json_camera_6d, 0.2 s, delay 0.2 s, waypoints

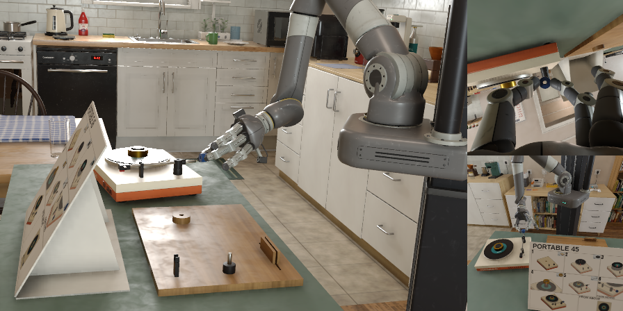R -66 0 1659, -79 48 -38, 42 -3 -91, 18, tips 0 -22 176, 30 95 176, 0 19 178, -30 95 176. Camera 517, 6 -97 -25
{"arm": {"position": [-0.066, 0.000, 1.659], "rotation": [0.451, 0.875, 0.178, 0.422, -0.033, -0.906], "gripper": 0.018, "thumb": [0.000, -0.022, 0.176], "index": [0.030, 0.095, 0.176], "middle": [0.000, 0.019, 0.178], "ring": [-0.030, 0.095, 0.176]}}

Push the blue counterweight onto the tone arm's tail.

{"arm": {"position": [-0.075, 0.006, 1.652], "rotation": [0.451, 0.873, 0.184, 0.425, -0.029, -0.905], "gripper": 0.003, "thumb": [0.000, -0.018, 0.175], "index": [0.030, 0.097, 0.176], "middle": [0.000, 0.013, 0.176], "ring": [-0.030, 0.097, 0.175]}}
